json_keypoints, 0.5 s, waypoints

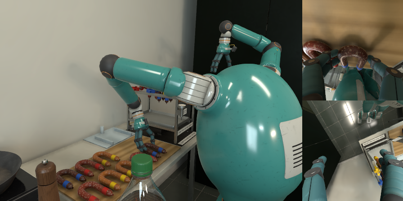R 330 -278 403, 0 0 -100, 0 100 0, 126, tips 0 -75 146, 12 74 147, -12 74 147. L 337 227 39, -47 -9 -88, 34 -93 -9, 66, tips 0 43 145, 12 -41 147, -12 -39 146. Base. Camera -476 757 504, 81 -54 -23, -55 -83 1
{"right": {"points": [329.5, -278.5, 522.6, 329.5, -351.3, 402.5, 329.8, -205.2, 402.7], "thumb": [0.0, -74.9, 145.6], "index": [11.5, 73.7, 146.7], "middle": [-11.5, 73.7, 146.7]}, "left": {"points": [392.6, 237.8, 144.6, 351.3, 187.3, 35.1, 321.7, 267.6, 43.0], "thumb": [0.0, 43.3, 145.3], "index": [11.5, -40.6, 146.6], "middle": [-11.5, -39.1, 146.1]}, "base": [0.0, 0.0, 0.000]}

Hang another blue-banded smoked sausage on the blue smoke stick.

{"right": {"points": [329.1, -278.3, 523.1, 329.0, -351.2, 403.0, 329.2, -205.1, 403.2], "index": [11.5, 73.6, 146.8]}, "left": {"points": [384.5, 233.8, 186.6, 382.0, 206.6, 64.5, 355.2, 271.9, 71.1], "thumb": [0.0, 25.1, 142.4], "index": [11.5, -25.0, 144.4], "middle": [-11.5, -25.9, 144.2]}, "base": [-0.7, -0.2, 0.000]}
